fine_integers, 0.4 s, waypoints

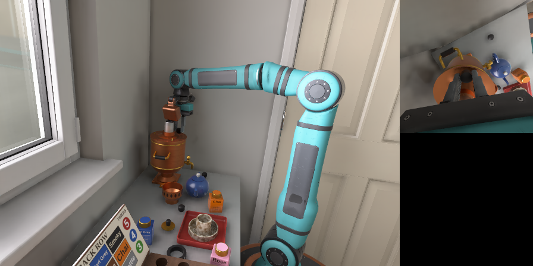R 605 1 241, 0 0 -100, -97 -25 0, 25. Camera -66 806 558, 54 -79 -30, -81 -58 8
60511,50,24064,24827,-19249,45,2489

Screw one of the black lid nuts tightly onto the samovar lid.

60511,46,23864,13002,-28572,26,0
